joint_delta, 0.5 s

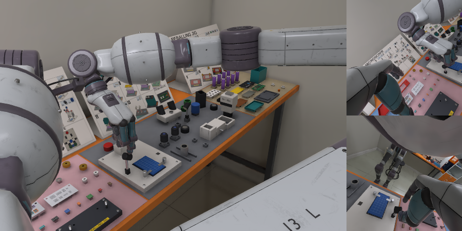R joints 111 -9 -89 39 116 -108 -120, 729 198 123, -5 -1 -100, -99 13 5, 14, tips 21 34 153, 23 83 155, 9 53 90. L joints 98 75 -65 107 79 -60 12, 726 420 224, 0 0 -100, -94 34 0, 119, tips 22 14 152, 30 -130 154, 6 -130 154. Torso joints 406. Base. Camera 129 645 608, 59 -66 -47, -75 -66 -2

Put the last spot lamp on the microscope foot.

R491678538699544674779505t500497500i499503500m500501503 L500501500500501500499500 B500500500
